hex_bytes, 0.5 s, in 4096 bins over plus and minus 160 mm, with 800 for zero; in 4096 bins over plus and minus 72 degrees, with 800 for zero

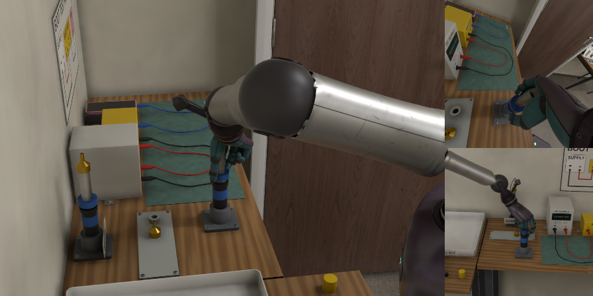R -2 641 1072, -19 98 1, 36 6 93, 45, tips 15 17 124, 24 77 126, 6 77 125, -10 41 66, -21 39 59. Camera 779, 0 48 88, 100 -1 0

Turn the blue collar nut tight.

7D982382A89480B58988E800800800800800800800800800800800800800800800
